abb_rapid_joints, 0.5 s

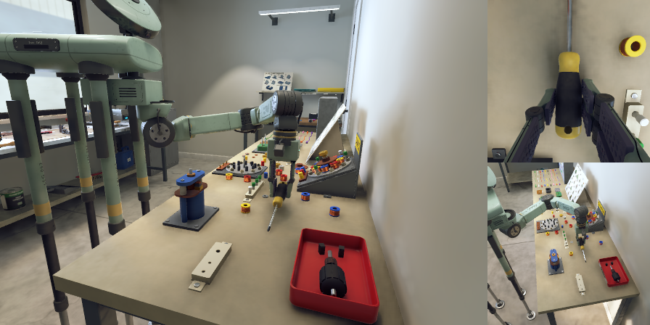R joints -23 94 76 104 81 98 26, 641 -256 53, -3 -7 -100, -94 34 0, 32. Torso joints 617. Base. Camera 509 -975 331, 3 96 -26, 100 -3 1
MoveAbsJ [-22.7,94.0,76.5,104.4,80.6,98.0,26.5], vmax, fine, tool0;
g_MoveTo 31.5;
Set_torso [616.6];
Set_base [0.0,0.0,0.0];

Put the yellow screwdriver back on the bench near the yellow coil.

MoveAbsJ [-21.5,94.0,80.6,105.2,83.8,98.0,25.4], vmax, fine, tool0;
g_MoveTo 27.0;
